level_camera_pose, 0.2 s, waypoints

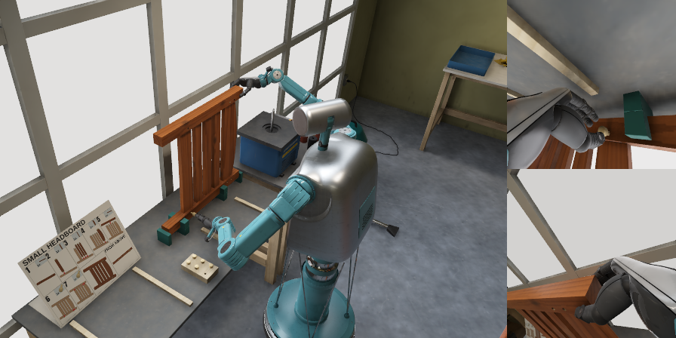R -27 932 1881, -50 34 -80, -85 0 53, 38, tips 16 18 125, 21 71 125, 5 71 125. L -172 1402 1517, -83 0 56, -35 -79 -51, 22, tips 15 -28 124, 21 -64 125, 4 -64 125. Base. Camera 1474, 3 59 81, 100 -6 0
R493733720450534420415500553038t500500500i500500500m500500500 L457850629417500556465421449022t500500500i500500500m500500500 B500500500

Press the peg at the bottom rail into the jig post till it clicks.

R493733720450535421416499553024t503538487i499475492m500485495 L456850630417500556466421448009t500495501i500508500m500508500
